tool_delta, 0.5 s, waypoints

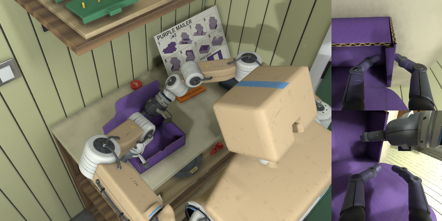R -125 908 737, -70 61 -37, -37 -76 -54, 23, tips 0 -21 146, 0 19 147. L -143 1025 683, -24 93 30, -77 1 -63, 31, tips 0 24 146, 0 -23 146. Base. Camera 1053, 0 74 67, 100 0 0

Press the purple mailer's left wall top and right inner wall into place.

R501495487500501500499t500501500i500500500 L500500500500500500501t500500500i500500500 B500500500
